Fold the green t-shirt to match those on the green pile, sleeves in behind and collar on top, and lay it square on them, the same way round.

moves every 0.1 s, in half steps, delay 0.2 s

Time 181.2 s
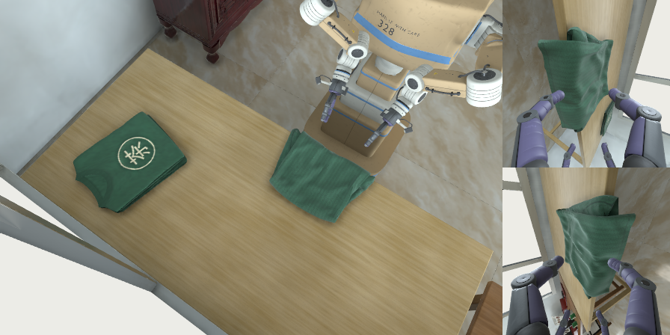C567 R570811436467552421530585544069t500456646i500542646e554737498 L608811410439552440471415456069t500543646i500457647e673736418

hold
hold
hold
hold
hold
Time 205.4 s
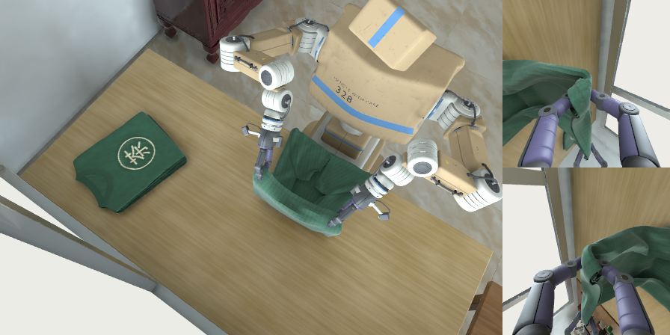C567 R506764355482564426537574555000t500490644i500507644e486732444 L557764320437564457462426445001t500510644i500492644e648734335

R502496504 B530500500
B527500500
B523500500
B517500500
B512500500
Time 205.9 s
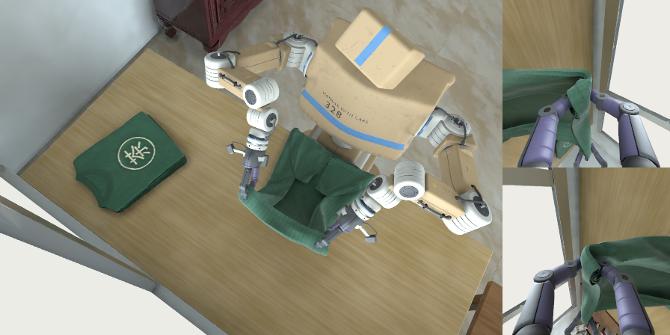C567 R496764340482564425537574555000t500490644i500507644e476732430 L547764305437564457462426445001t500510644i500492644e637733320

B507500500
hold
hold
hold
hold
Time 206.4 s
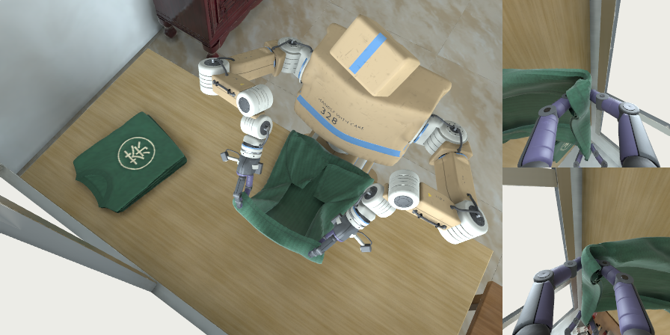C567 R493764335482564425537574555000t500490644i500507644e473732425 L543764300437564457462426445001t500510644i500492644e634733316

hold
hold
hold
hold
hold
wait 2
